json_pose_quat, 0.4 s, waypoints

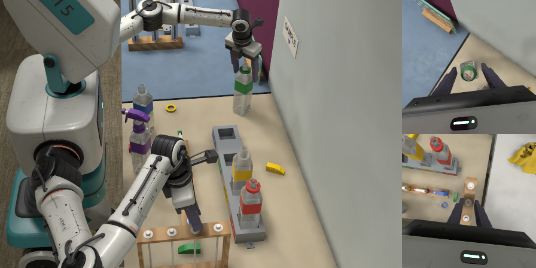R 371 -292 267, 24 0 -97, 0 -100 0, 32. L 648 413 180, 18 17 -97, 67 -74 0, 76. Base. Camera 268 -1012 1241, 11 72 -68, 99 -13 2
{"right": {"position": [0.371, -0.292, 0.267], "rotation": [0.001, -0.992, 0.000, -0.123], "gripper": 0.032}, "left": {"position": [0.648, 0.413, 0.180], "rotation": [0.045, -0.925, -0.358, -0.115], "gripper": 0.076}, "base": [0.000, 0.000, 0.000]}

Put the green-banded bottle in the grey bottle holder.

{"left": {"position": [0.648, 0.414, 0.123], "rotation": [0.045, -0.925, -0.358, -0.116]}}
